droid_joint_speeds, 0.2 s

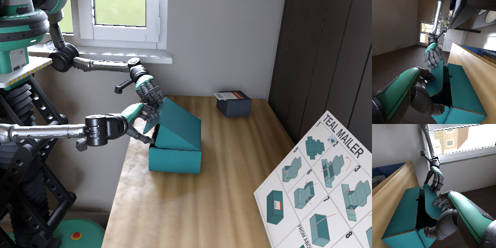R joints 4 21 -8 94 96 -61 -120, 474 -95 966, 63 49 -60, -23 86 46, 64, tips 15 10 125, 21 87 125, 4 90 125, -13 85 122, -27 84 111. L joints -4 21 -10 105 88 -47 -113, 458 77 966, 71 -38 -60, 8 88 -46, 68, tips 15 -7 124, 21 -89 126, 4 -90 125, -13 -85 121, -27 -82 111. Torso joints 394. Base. Camera 678 -978 1419, -10 90 -43, 99 13 5

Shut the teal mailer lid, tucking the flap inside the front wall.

[-0.01, 0.01, 0.00, 0.03, -0.01, 0.00, 0.00, 0.22, 0.000, -0.032, 0.000, 0.001, 0.018, 0.000, -0.002, 0.013, 0.004, 0.000, 0.022, 0.000, 0.000, 0.015, -0.004, -0.01, 0.02, -0.01, 0.03, -0.04, 0.02, 0.03, 0.21, 0.001, 0.021, 0.000, 0.000, -0.010, 0.000, 0.000, -0.012, 0.002, 0.000, -0.021, 0.000, -0.001, -0.035, -0.011, -0.002, 0.000, 0.000, 0.00]
